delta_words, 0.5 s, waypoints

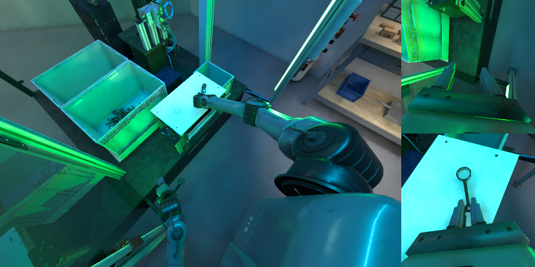R 11 857 658, 8 75 65, 99 -1 -12, 16. L -178 795 80, -31 82 48, 58 57 -59, 59. Base. Camera 895, 0 91 42, 100 0 0

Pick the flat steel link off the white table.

R left 118 up 11 near 113 tipaway 11 ccw 28 tipright 10 close 16 L down 10 away 6 tipaway 1 cw 1 B500500500
